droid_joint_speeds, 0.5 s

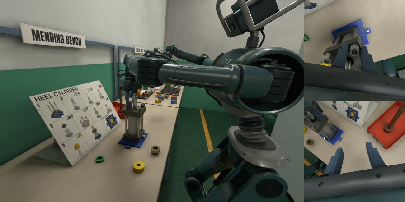R joints 105 74 -88 117 -78 63 -2, 468 -241 309, 45 45 -77, 71 -71 0, 49. L joints 92 7 -88 68 -90 93 25, 524 -3 191, 0 1 -100, -58 -82 -1, 27. Torso joints 401. Base. Camera 255 674 430, 22 -93 -30, -97 -24 5

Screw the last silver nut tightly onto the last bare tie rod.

[0.00, 0.00, 0.00, 0.00, 0.00, 0.00, 0.00, 0.55, 0.00, 0.00, 0.00, 0.00, 0.00, 0.00, 2.03, 0.75, 0.000, 0.000, 0.000, 0.000]
